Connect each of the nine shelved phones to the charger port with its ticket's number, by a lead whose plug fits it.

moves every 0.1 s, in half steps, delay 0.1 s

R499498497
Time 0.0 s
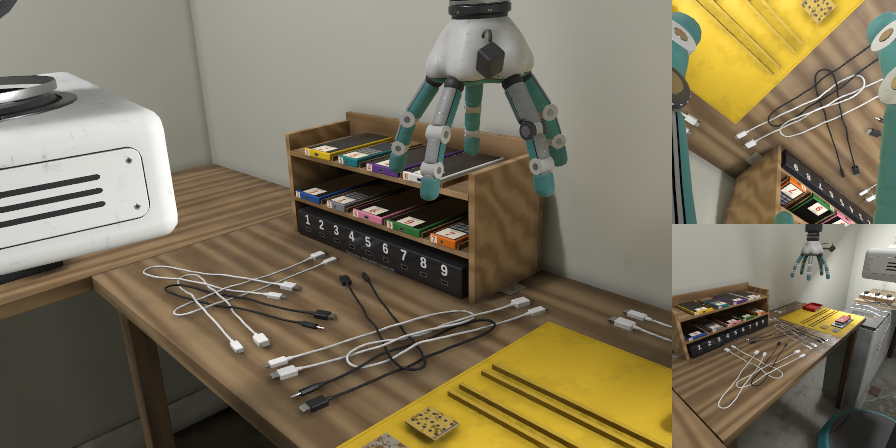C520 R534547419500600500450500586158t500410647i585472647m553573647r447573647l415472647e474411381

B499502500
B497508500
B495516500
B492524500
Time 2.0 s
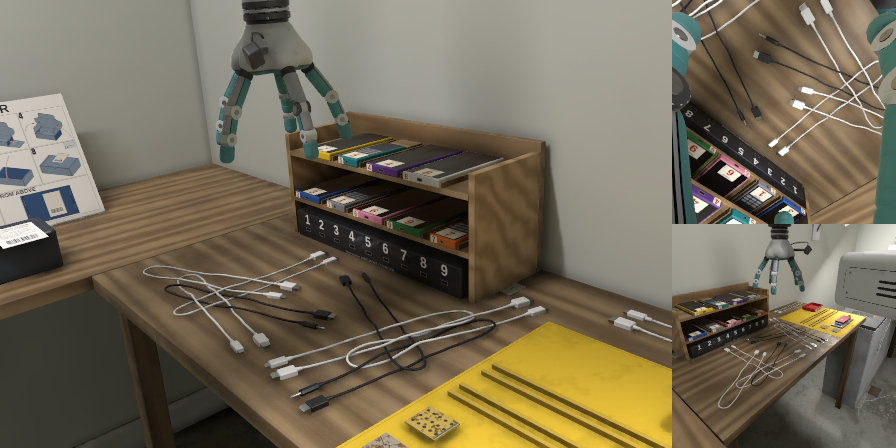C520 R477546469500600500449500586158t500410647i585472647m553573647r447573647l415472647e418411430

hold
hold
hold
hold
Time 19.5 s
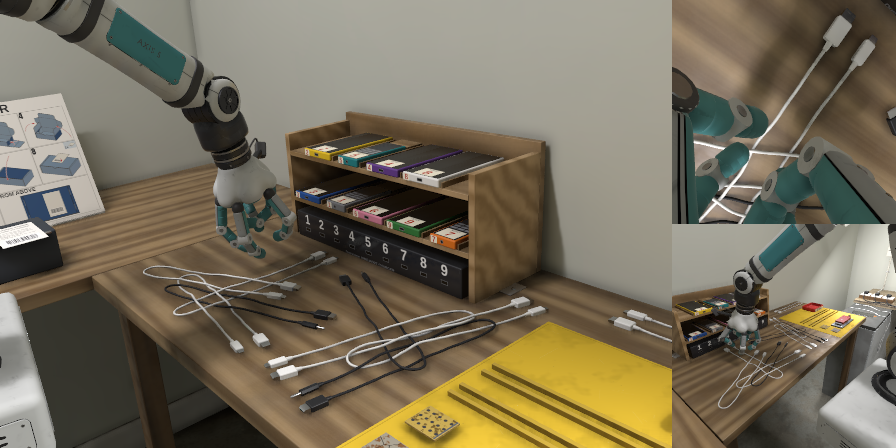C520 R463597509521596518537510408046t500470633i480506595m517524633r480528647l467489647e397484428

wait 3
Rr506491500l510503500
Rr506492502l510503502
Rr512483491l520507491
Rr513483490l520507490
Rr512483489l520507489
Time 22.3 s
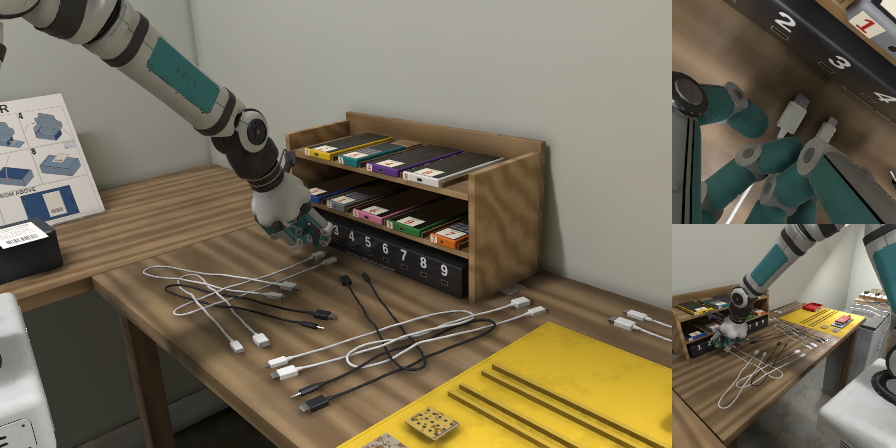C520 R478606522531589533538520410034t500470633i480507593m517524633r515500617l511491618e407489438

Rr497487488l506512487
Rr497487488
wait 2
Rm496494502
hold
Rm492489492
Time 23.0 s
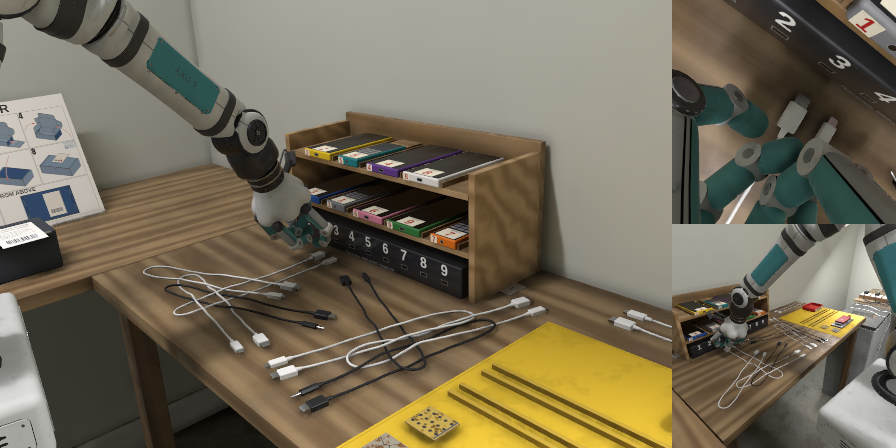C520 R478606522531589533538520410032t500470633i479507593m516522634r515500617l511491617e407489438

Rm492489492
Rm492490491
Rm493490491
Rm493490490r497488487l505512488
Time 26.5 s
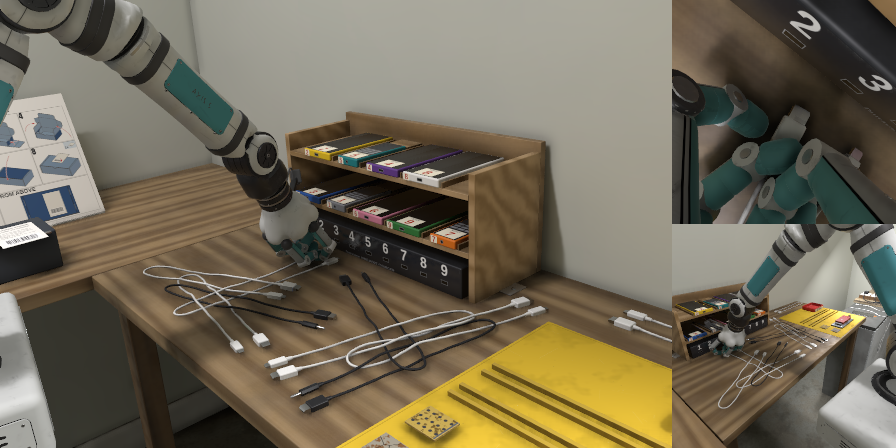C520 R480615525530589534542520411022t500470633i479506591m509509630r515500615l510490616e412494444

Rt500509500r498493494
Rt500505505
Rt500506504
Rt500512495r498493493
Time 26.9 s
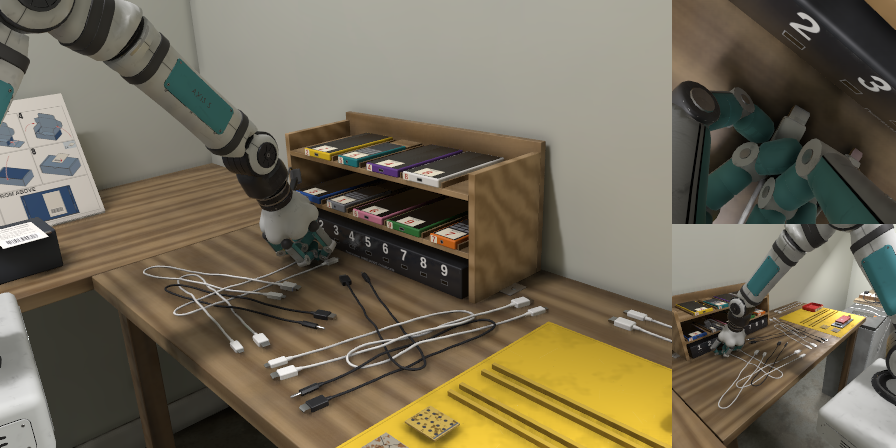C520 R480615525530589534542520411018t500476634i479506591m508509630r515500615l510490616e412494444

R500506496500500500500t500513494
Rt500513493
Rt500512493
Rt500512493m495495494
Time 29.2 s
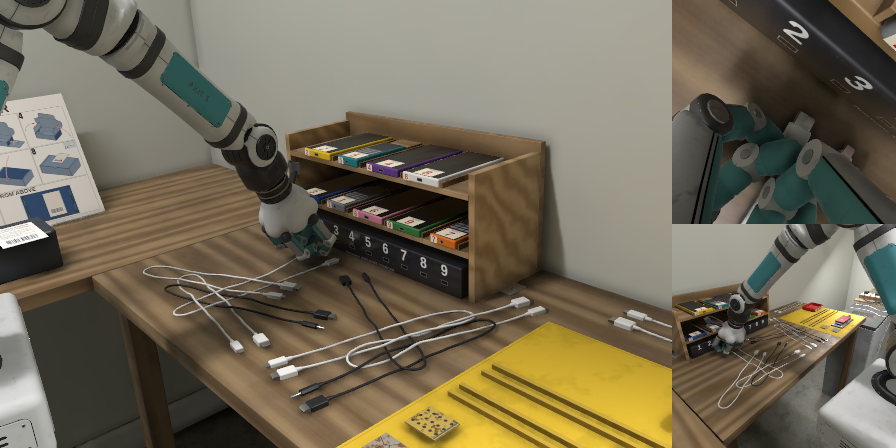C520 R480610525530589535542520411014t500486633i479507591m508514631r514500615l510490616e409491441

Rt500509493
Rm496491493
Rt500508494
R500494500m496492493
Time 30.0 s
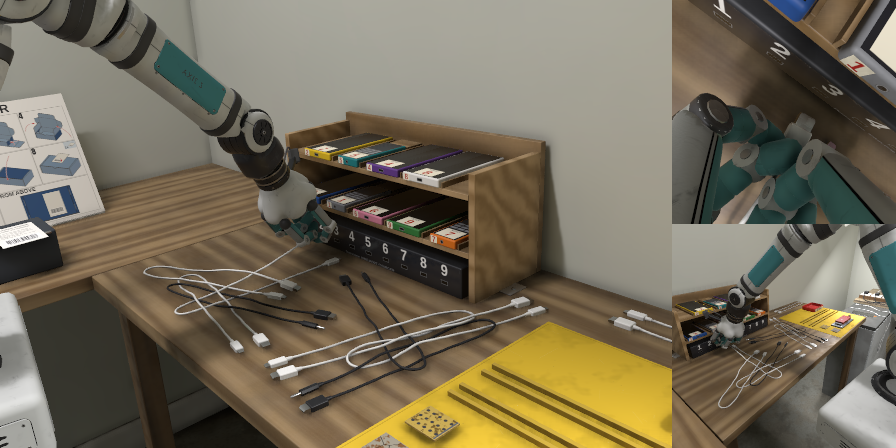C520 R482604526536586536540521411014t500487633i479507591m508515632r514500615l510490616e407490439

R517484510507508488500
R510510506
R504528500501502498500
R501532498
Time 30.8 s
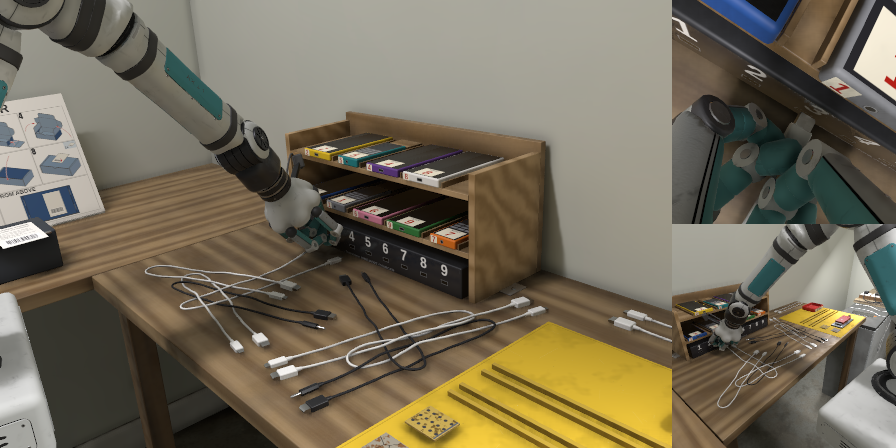C520 R486610528544582537537521410014t500487633i479507591m508515631r514500615l510490616e410493444

R499508497
hold
hold
R501496498
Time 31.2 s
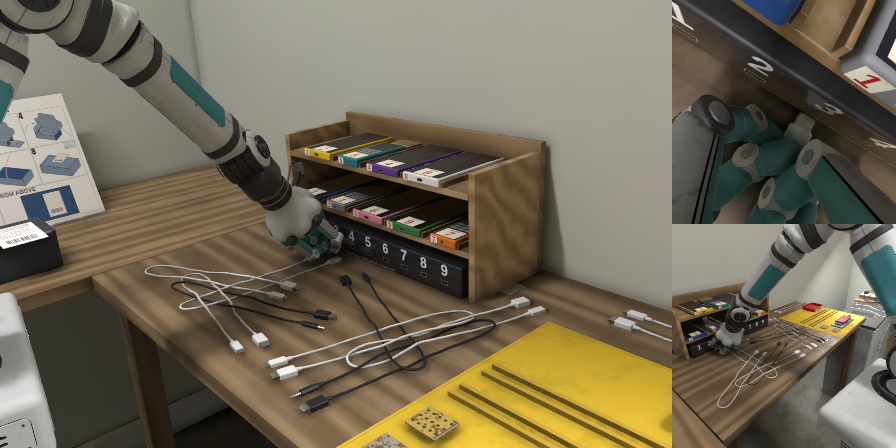C520 R486612528544582537537521410014t500487633i479507591m508515632r514500615l510490616e411494445

R503496499
R504496500
R504496500
R504496500
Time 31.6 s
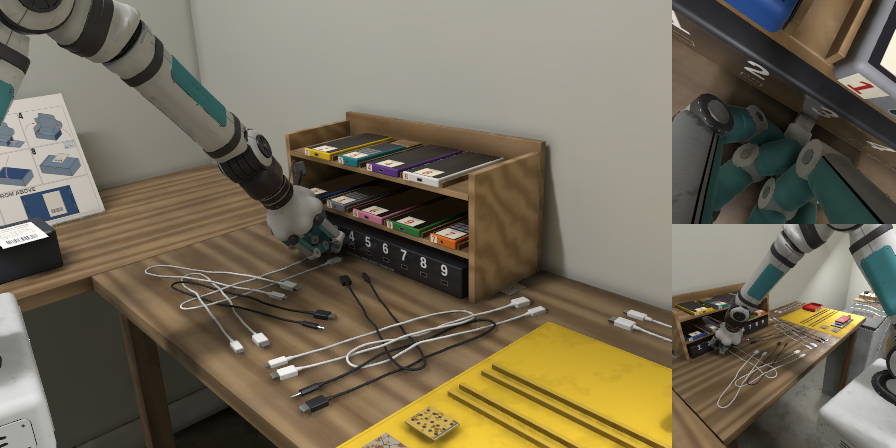C520 R486612529544582537537521410014t500487633i479507591m508515632r514500615l510490616e411494445

R503496502
R503498502
hold
R503498499
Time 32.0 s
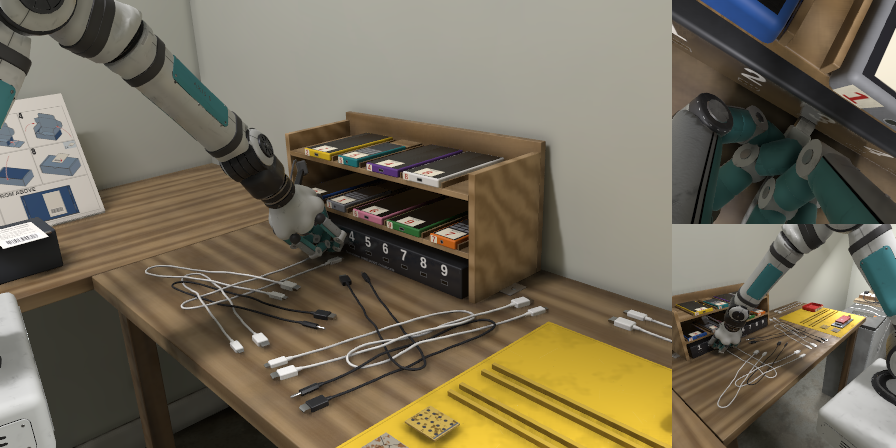C520 R487612529544582537537521410014t500487633i479507591m508515632r514500615l510490616e411494445

hold
hold
R497496494
R493496492
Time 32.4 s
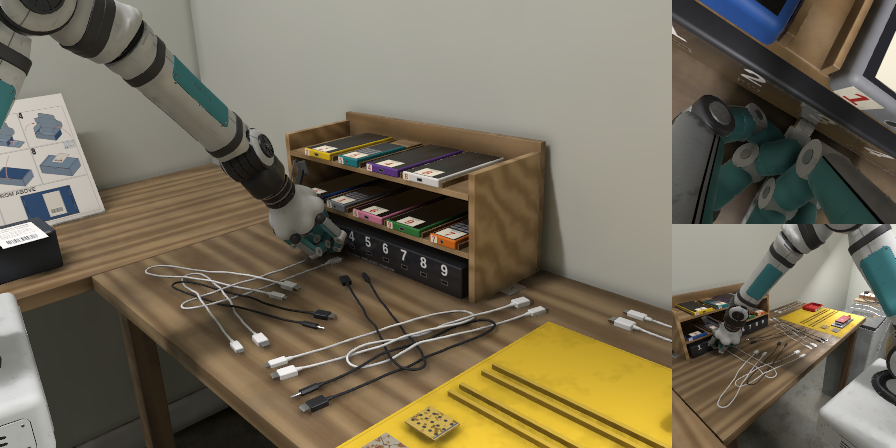C520 R487612529544582537537521410014t500487633i479507591m508515632r514500615l510490616e411494445

hold
R497498496
hold
hold
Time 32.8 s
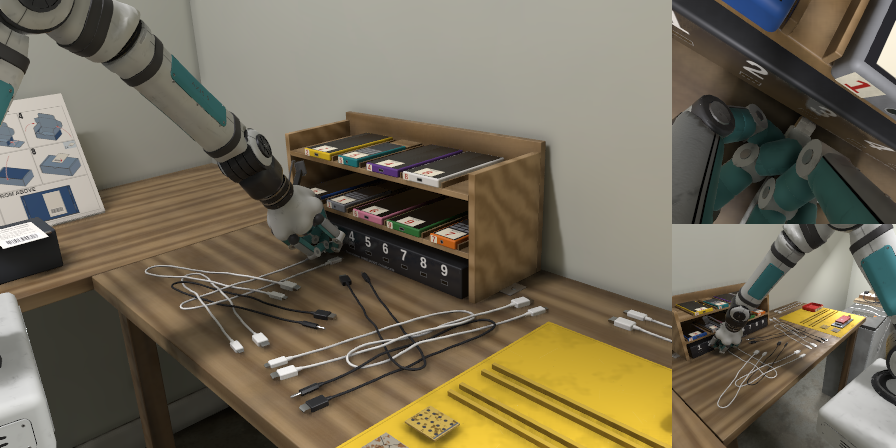C520 R486612528544582537537521410014t500487633i479507591m508515632r514500615l510490616e411494445

R500500500
R501500503
R501500503
R502500501
R503500502
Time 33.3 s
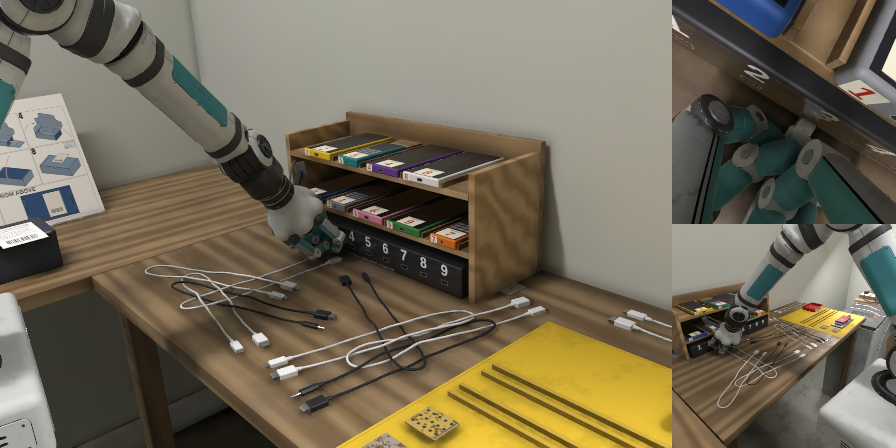C520 R487613529544582537537521410014t500488633i479507591m508515632r514500615l510490616e411494445

R503498502
R502498501
R503498499
R503498499
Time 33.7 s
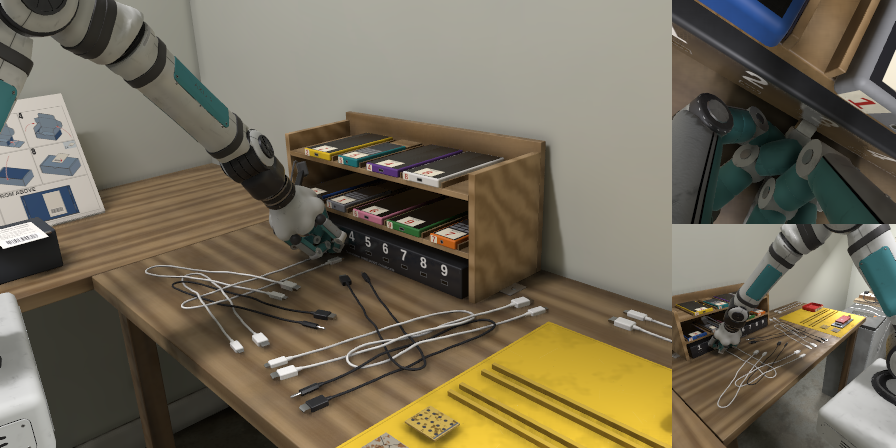C520 R487613530544582537537521410013t500488633i479507591m508516632r514500615l510490616e412495446

hold
hold
hold
R503496499
hold
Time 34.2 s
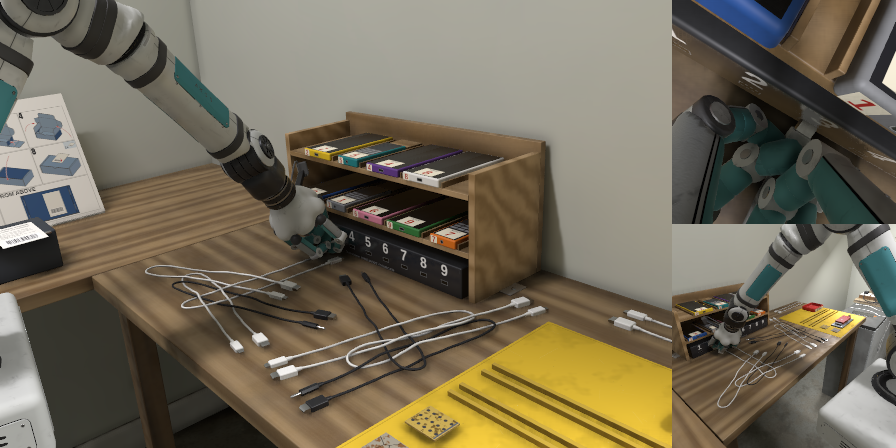C520 R487613530544582537537521410014t500487633i479507591m508516632r514500615l510490616e412495446

R504494497
hold
R502496497
R502496497
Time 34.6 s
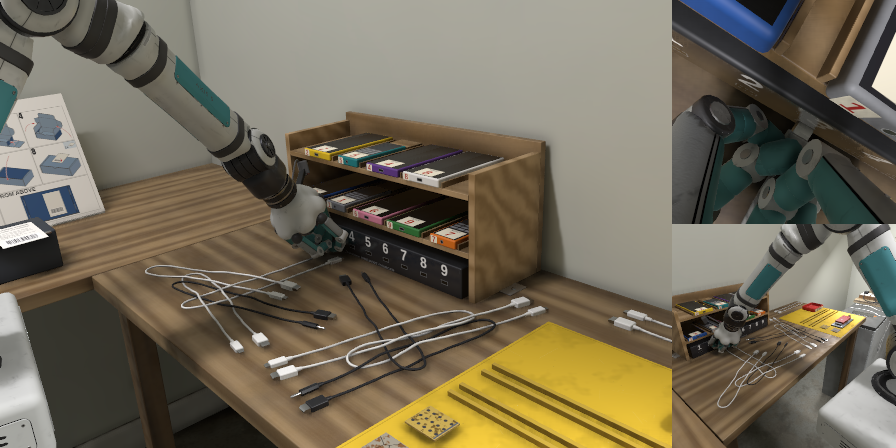C520 R488612530544582537537521410014t500487633i479507591m508516632r514500615l510490616e412495446

hold
hold
R502494497
hold
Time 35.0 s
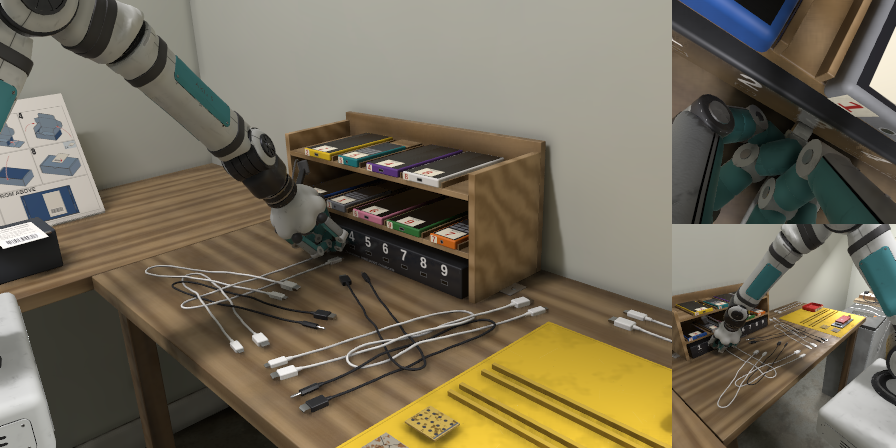C520 R488612530544582537537521410014t500488633i479507591m508516632r514500615l510490616e412494445

R501496498
hold
R500500500
R501502498
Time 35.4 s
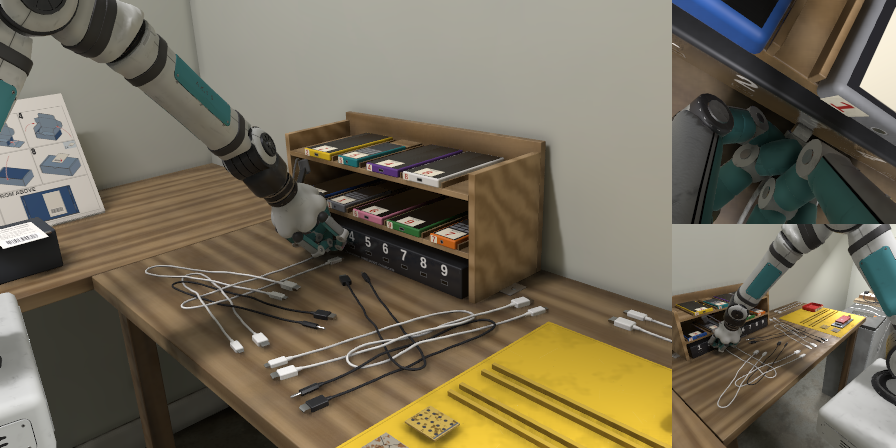C520 R488612529544582537537521409013t500488633i479507591m508516632r514500615l510490616e412494445

R501502498
hold
R500496500
R500492500
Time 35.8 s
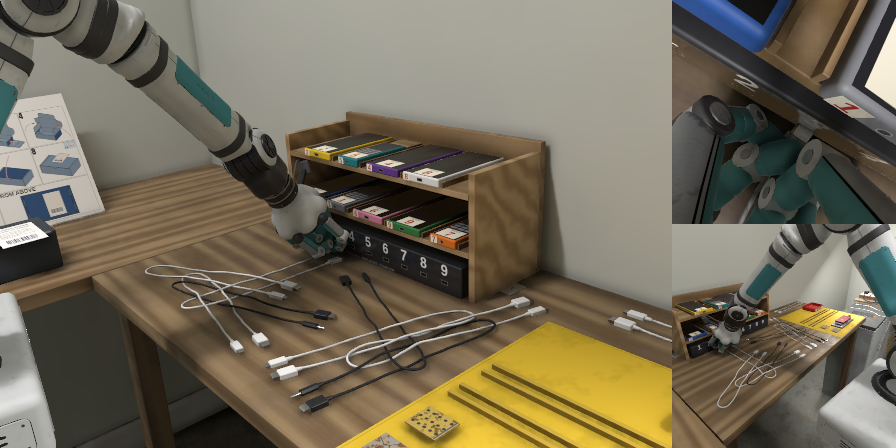C520 R488612529544582537537521410014t500487633i479507591m508516632r514500615l510490616e412495446

hold
R501496498
R501500498
hold
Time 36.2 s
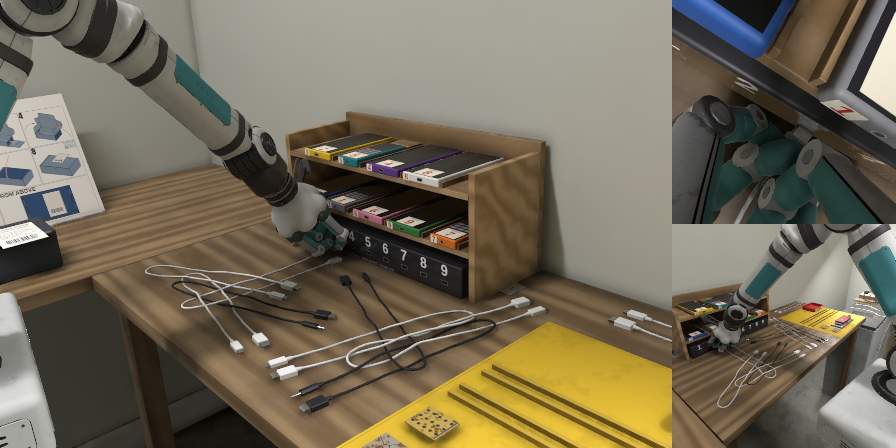C520 R488611530544582537537521410014t500488633i479507591m508516632r514500615l510490616e412494445

hold
hold
R496498495
R493498492500498500500
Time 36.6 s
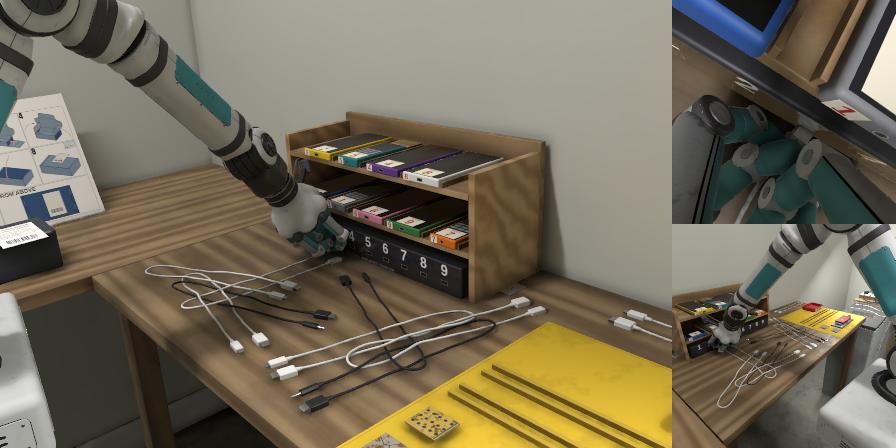C520 R488612530544582537537521410014t500488633i479507591m508516632r514500615l510490616e412494445

R489496483496492503500
R489490475493486505500
R488486473489482508500
R488486473486478508500
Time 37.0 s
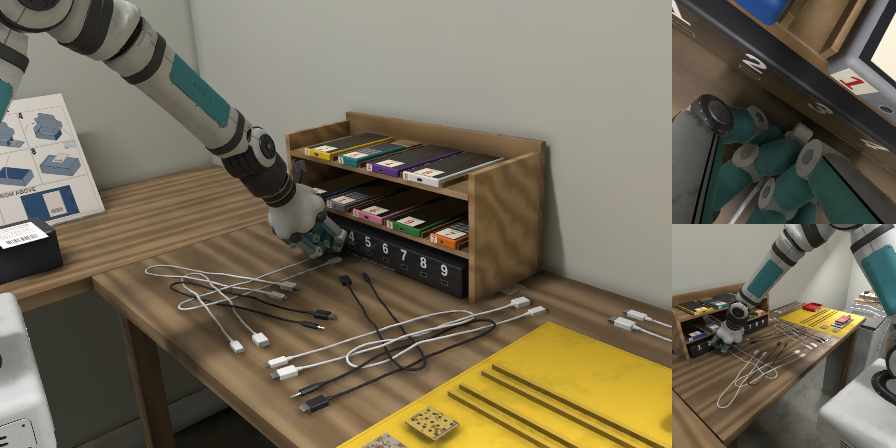C520 R486611526539584537543519412014t500488633i479507591m508516632r514500615l510490616e411492442

R489488478489480508500
R493490484493486505500
R496494491495492502500
hold
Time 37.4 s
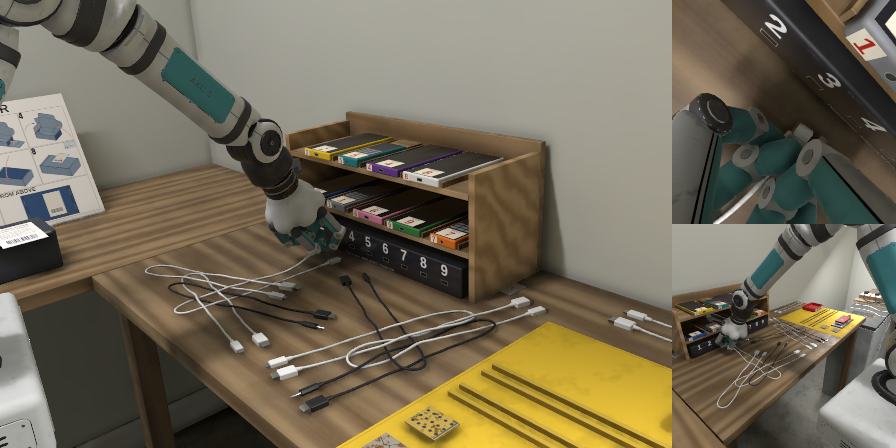C520 R484609522531589535553514416014t500488633i479507591m508515632r514500615l510490616e410491440

R499498497499500502500
hold
hold
R506500494501502498500
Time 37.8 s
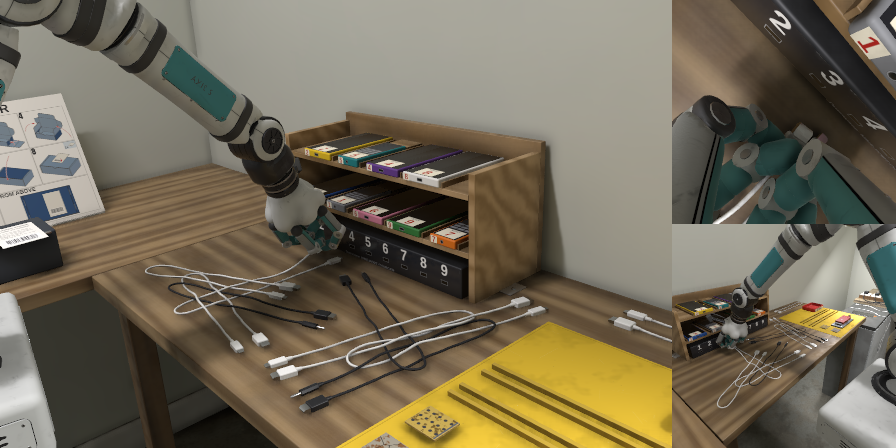C520 R484609522530589534553514417014t500487633i479507591m508516632r514500615l510490616e410491440

R510502490499504497500
R517504486497506498500
R522506485497508498500
R520508484497508498500
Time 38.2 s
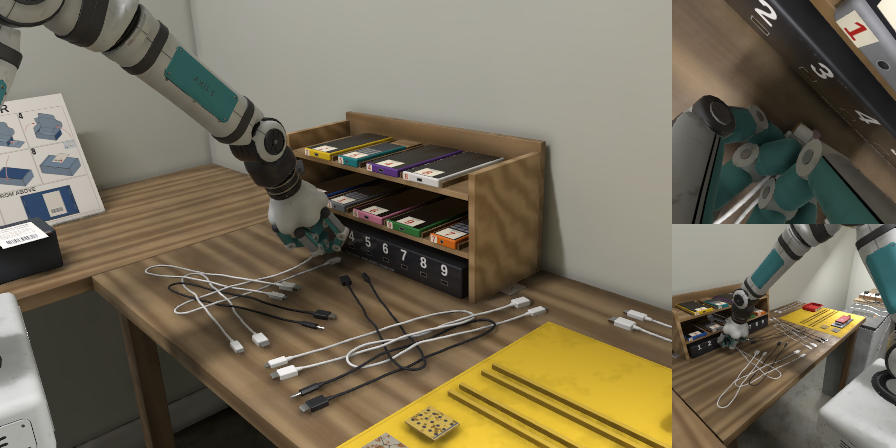C520 R486610520532589532551512415014t500488633i479507591m508516632r514500615l510490616e411492440

R514506487
R508506493499502497500
R502508497
R499506497
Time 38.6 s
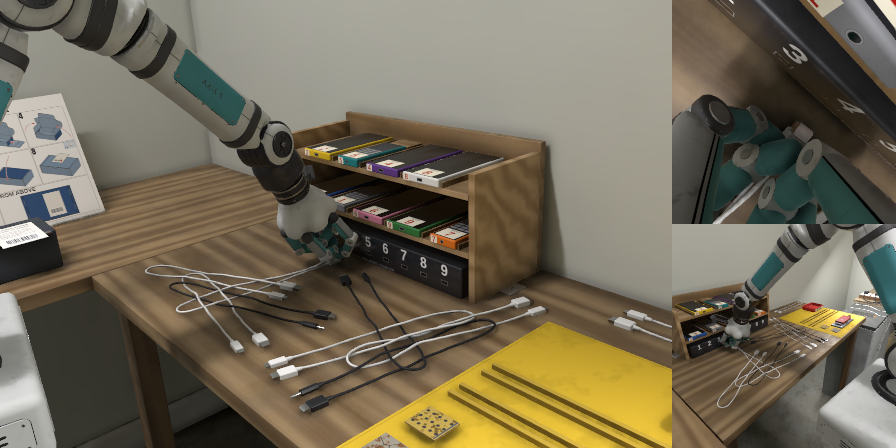C520 R490612518534589529548510413014t500488633i479507591m508516632r514500615l510490616e413493441

R499504497
hold
hold
hold
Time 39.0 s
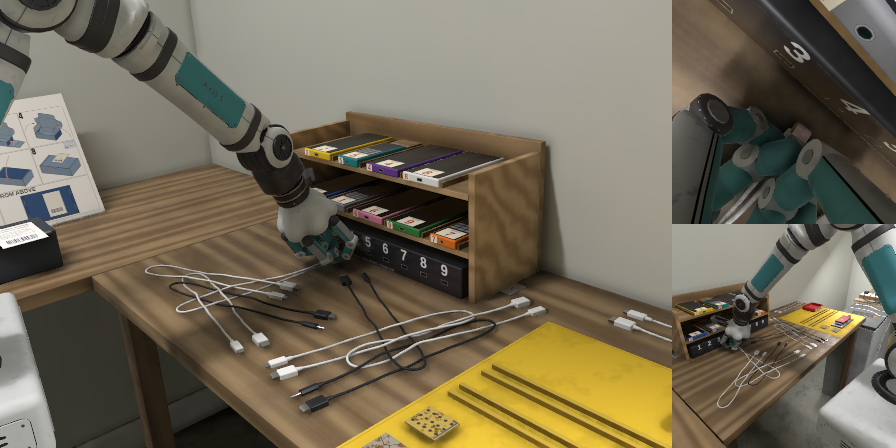C520 R490613518535589529548510413014t500488632i479507591m508516632r514500615l510490616e413493442

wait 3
Rt500504497i501500502m497494496r500498499l501502499
hold
hold
Rr500498499l501502499
hold
hold
Rt500499500m500501500
Rm501500500
Rm502501501
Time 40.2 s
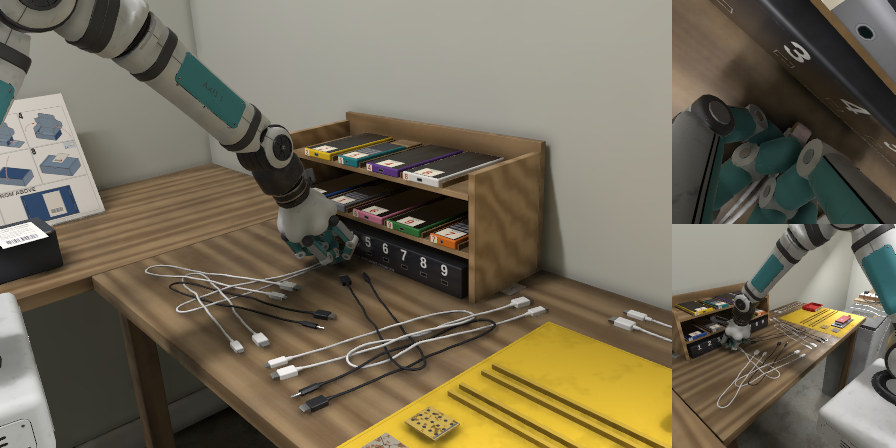C520 R490613518535589529548510413014t500487633i479507591m509515632r515501616l510490617e413493442

Rt500499500m502501501l501502499
Rt500499500m502501501
Rm502501501
Rt500499500
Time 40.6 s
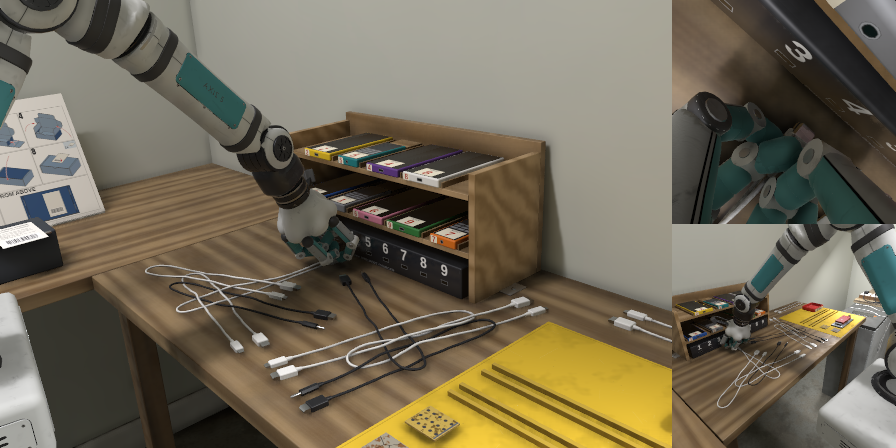C520 R490613518535589529548510413017t500485633i480507591m511517633r515501616l510489617e413493442

Rt500499500
Rt500499500m501501501r500498499
Rt500499500m501501501
Rt500499500m501501501
Rt500499500m501501501
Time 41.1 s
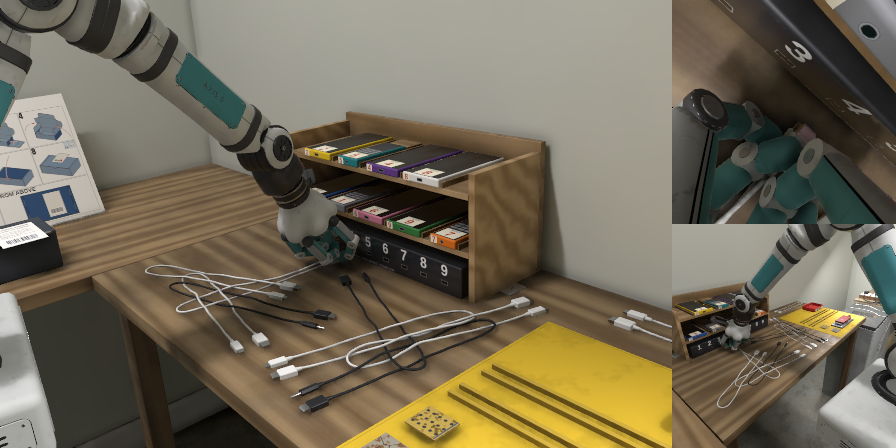C520 R490613518535589529548510413019t500484634i480507591m513518634r515501617l510489617e413493442

Rt500495503i500500502m504506506r497486485l506514486
R499490497r497485483l506515484
R496482495502502501500t500497502m504505506r497485483l506514484
R490478490502504501500m504505505l506514483
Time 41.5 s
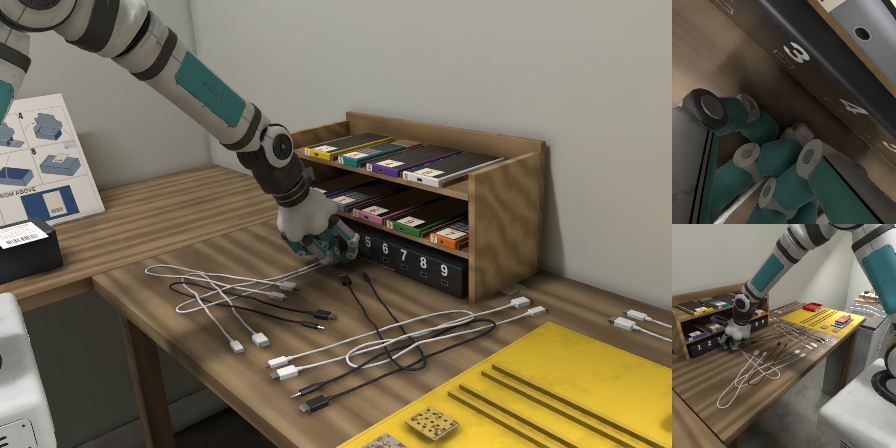C520 R490612518535589529548510413026t500479636i479507591m516523640r515500615l510491616e413493441

R482476483504508500500m504505505r497485483
R471476477507514499500m504505504
R465480472510518499500m503503503
R469486474510516499500t500500501
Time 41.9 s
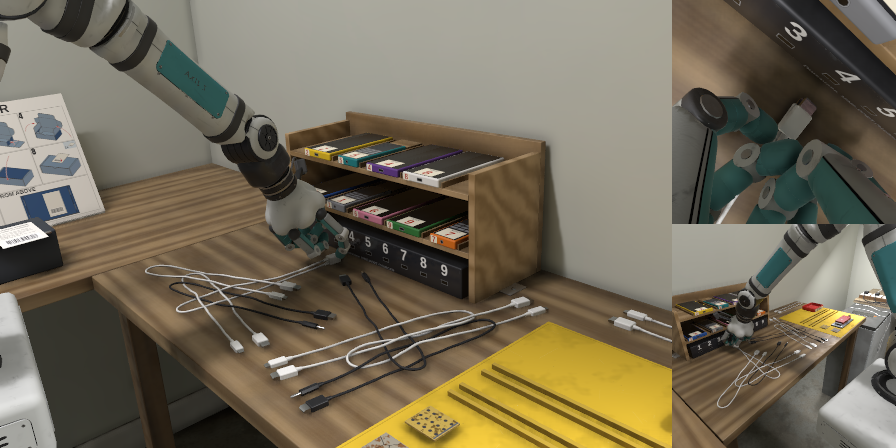C520 R484607514538587530539515409032t500479636i479507591m521529646r515500615l510491616e407488435

R477490480507512499500
Rt500499501
R496498495500502500500
R499498497
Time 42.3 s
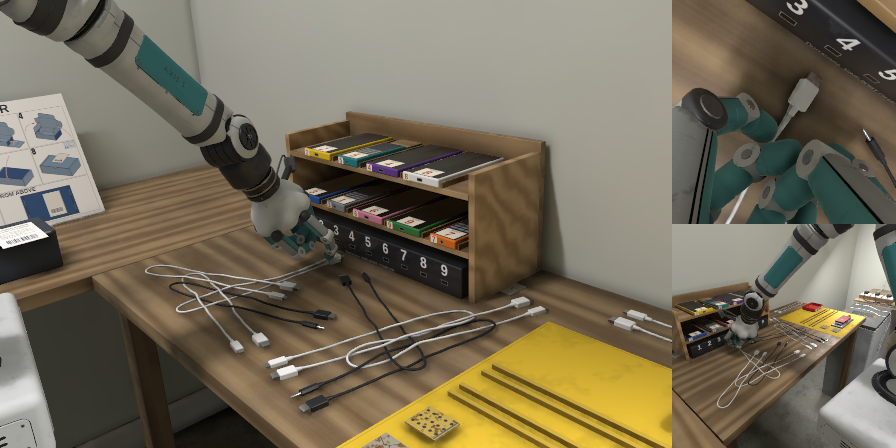C520 R481606511540586531534517408033t500478637i479507591m522529646r515500615l510491616e404487433

hold
Rt500500501
hold
Rt500492501m494492500
Rt500492501
Rt500493501
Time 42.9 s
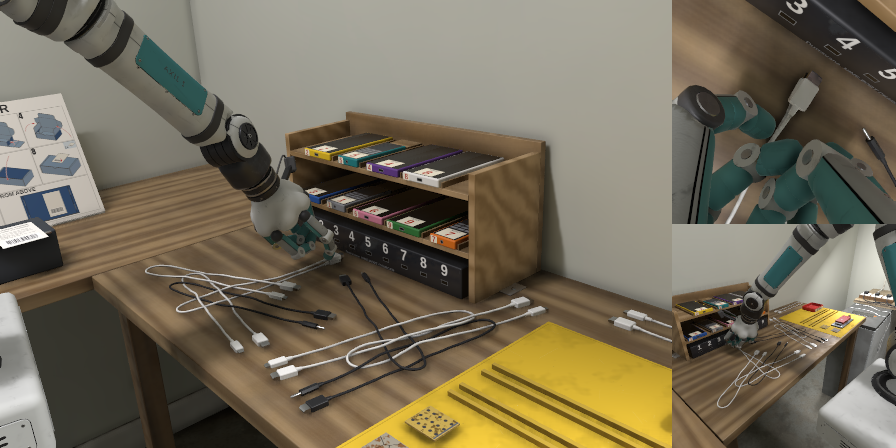C520 R481606511540586531534517407033t500474639i479507591m520526647r515500615l510491616e404486433

Rm497497500
hold
Rt500499501
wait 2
Rt500499501
Rt500499501
Rt500499501
Rt500499501
Rt500498502
Rt500496502
Rt500496502
Rt500496502
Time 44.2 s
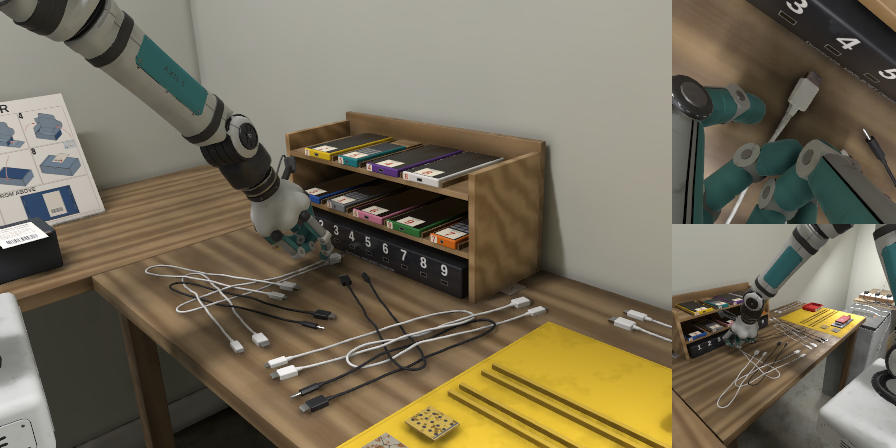C520 R481606511540586531534517407035t500465644i479507591m516522647r515500615l510491616e404486433

Rt500497502
Rt500497502
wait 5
Rt500516499m498496500
hold
Rt500513500m498497500
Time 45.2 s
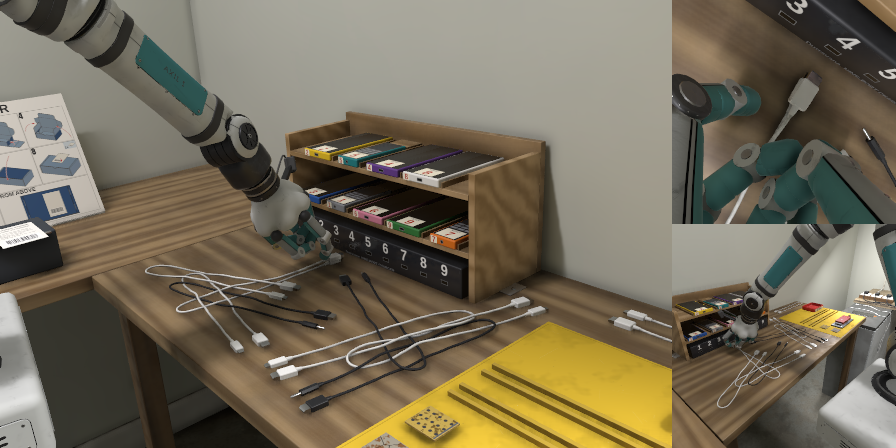C520 R481606511540586531534517407032t500468646i479507591m515520647r515500615l510491616e404486433

hold
hold
hold
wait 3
R505502503498502499500t500501499r499494495l503506495
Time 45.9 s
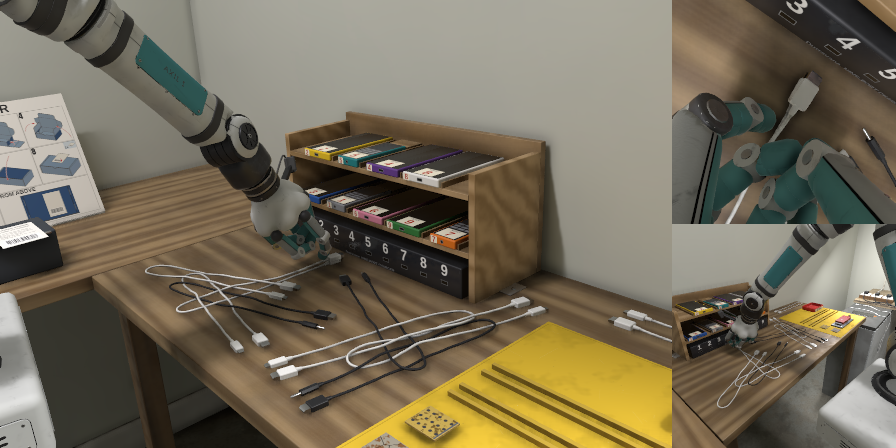C520 R481606511540586531534517407025t500477646i479507591m513518647r515500615l510491616e404486433

R514506508494506499500
R522512514490510497500t500501499
R525514516491512495500t500501499
R520514513493510496500t500502499
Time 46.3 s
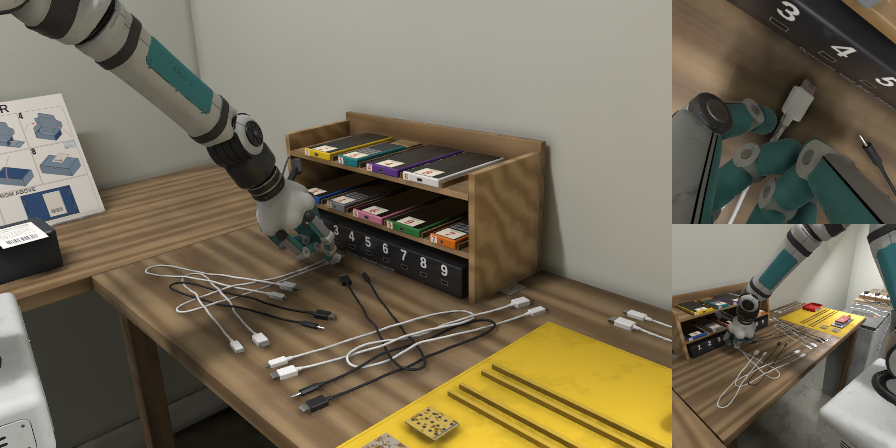C520 R485608514543587524529512405024t500478645i479507591m513518647r515501615l510491616e407490439

R512512507t500502499
R504510500t500501499
R503506499t500501499
R501502498500500500500
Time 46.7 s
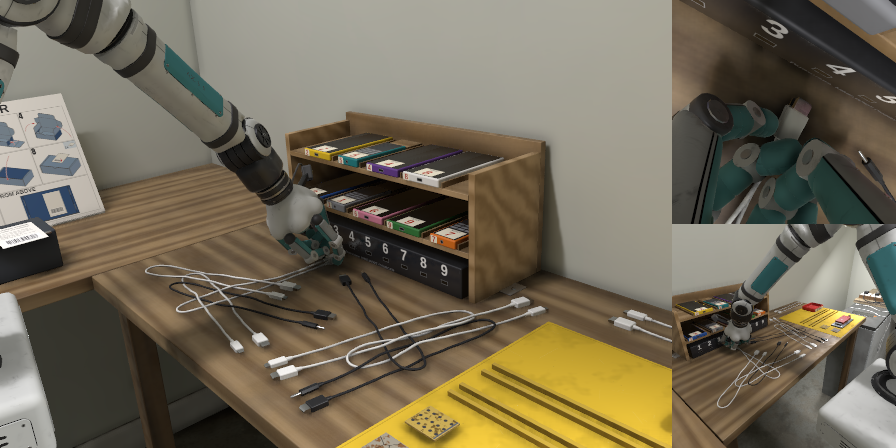C520 R487611515545587520526509404023t500480644i479507591m513518647r515501615l510491616e409491441

Rt500500499
R499498497
hold
Rt500503502m498497500
hold
Rt500503502m498497500
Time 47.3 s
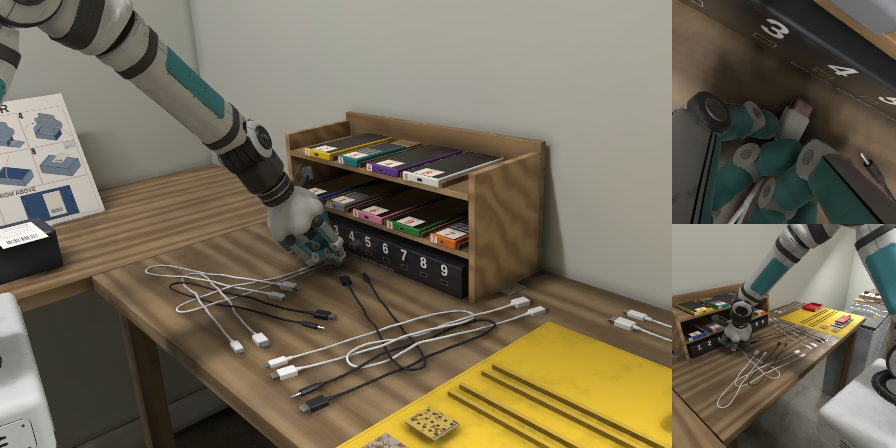C520 R487611515545587520526509404022t500480643i479507591m513518647r515501615l510491616e409492442

Rt500504501m498497500
Rt500506500m498497500
Rt500507498m498497500
Rt500510496m498497500
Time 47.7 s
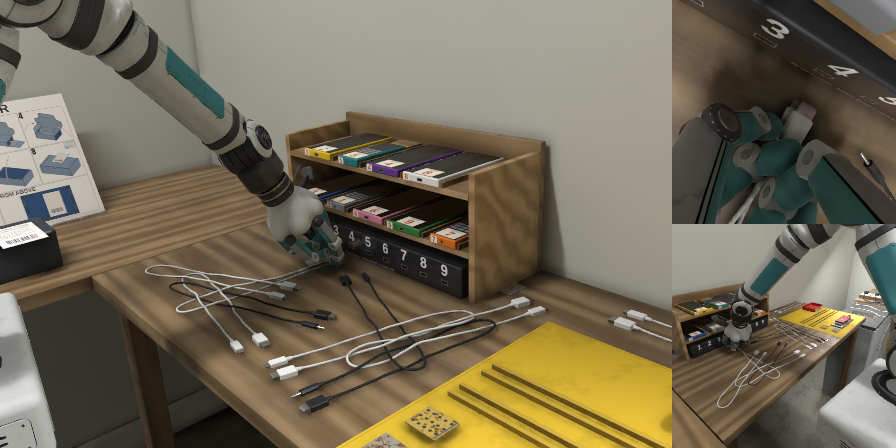C520 R487611515545587520526509404016t500485646i479507591m511514647r515501615l510491616e409492442

Rt500511494
Rt500511494m498497500
Rt500507497m498497500
Rt500501499m497496499
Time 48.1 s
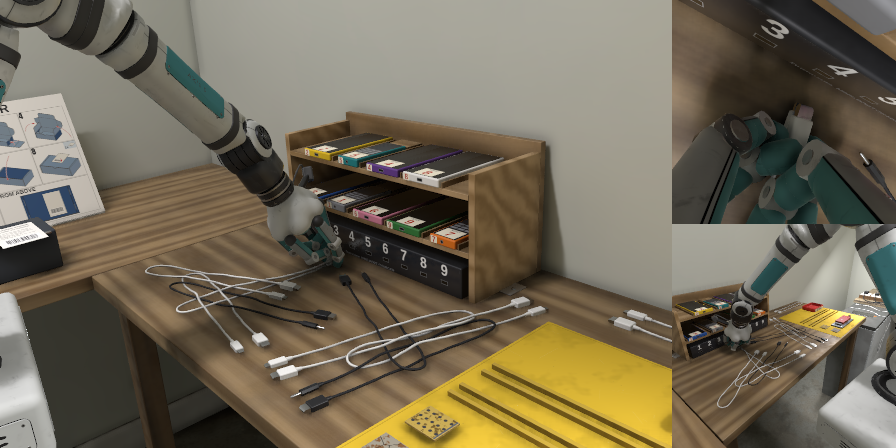C520 R487611515545587520526509404013t500493643i479507591m512517650r515501615l510491616e409492442

Rt500495502
Rt500494502
hold
Rt500499500
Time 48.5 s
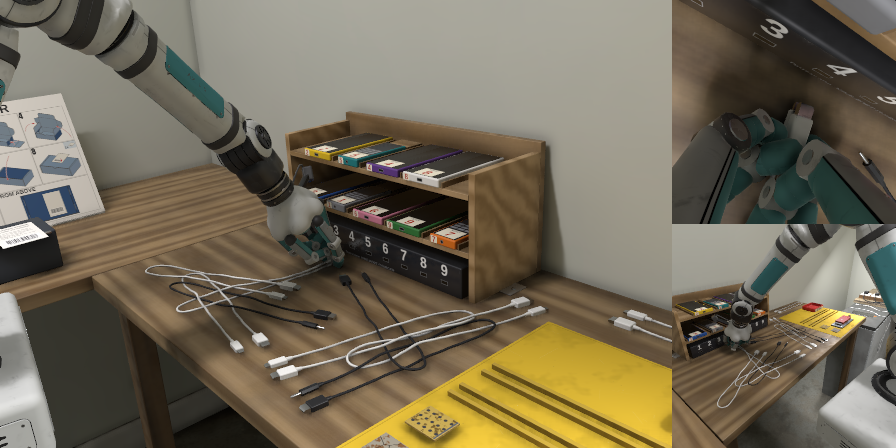C520 R487611515545587520526509404015t500489645i479507591m512516650r515501615l510491617e409492442

R498500499
Rt500500499m497497499
hold
Rt500501499
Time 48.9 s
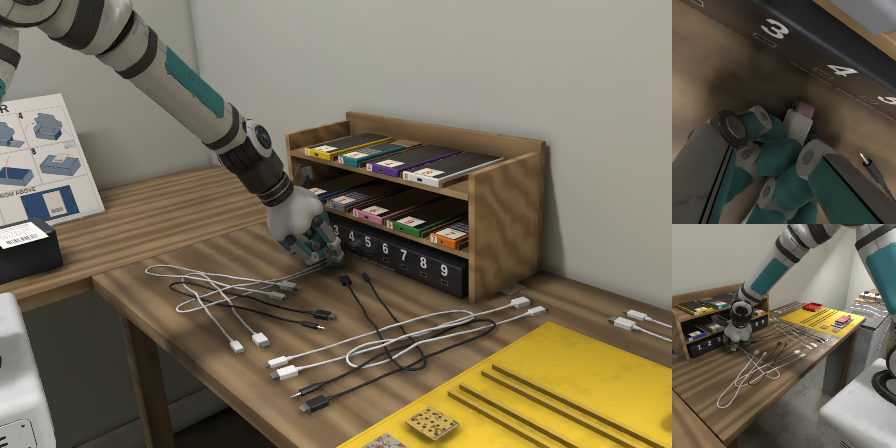C520 R487611515545587520526509404015t500487645i479507591m512515650r515501615l510491617e409492442

Rt500504498m497497499
Rt500506497
R499498497t500507497
R499494497t500506497
